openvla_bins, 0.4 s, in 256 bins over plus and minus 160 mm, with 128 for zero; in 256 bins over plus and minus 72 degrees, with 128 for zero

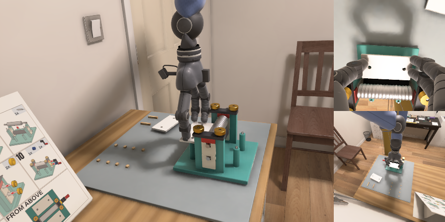R 73 34 746, 9 92 39, 41 -39 83, 85, tips 0 -56 177, 15 52 178, -15 52 178. Camera 429, -8 -92 -38

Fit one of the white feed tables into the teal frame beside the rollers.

128 132 130 128 128 128 119 128 128 128 128 128 128 128 128 128
